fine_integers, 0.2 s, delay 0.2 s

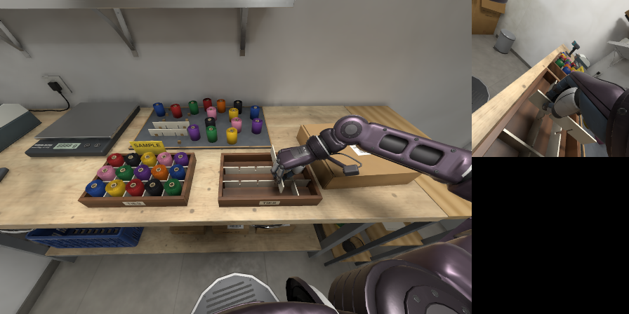R 345 -218 87, 5 18 -98, 19 96 18, 0, tips 12 34 103, 19 44 106, 5 43 105, -9 36 47, -18 35 43. Base. Camera 127 -24 461, 66 -18 -73, -27 -96 0
34530,-21803,8705,3040,30840,2838,0,1249,3388,10348,1926,4351,10573,495,4296,10504,-853,3616,4715,-1825,3465,4284,0,0,0

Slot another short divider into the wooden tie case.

34419,-21775,7427,2945,30458,2838,57,1713,6210,8748,1518,2629,9715,377,2808,9517,-867,3597,4687,-1796,3464,4285,13,19,1
